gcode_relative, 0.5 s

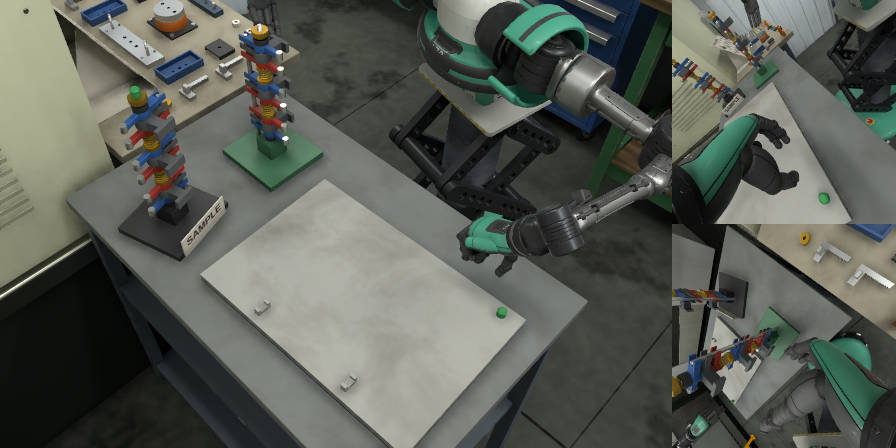R 403 -236 247, -2 99 -17, 40 -15 -90, 96, tips 15 -12 123, 21 106 124, 4 106 125, -13 107 122, -28 104 102. L 348 459 132, -1 -1 -100, -24 97 0, 43, tips 15 -18 125, 24 -76 126, 6 -76 125, -10 -41 66, -22 -39 60. Base. Camera 918 925 1079, -31 -55 -77, -86 50 -1

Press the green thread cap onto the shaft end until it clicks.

T2 G91 G1 X-16.6 Y59.3 Z-37.9 A-0.1 B-0.1 C-6.4 S42.7
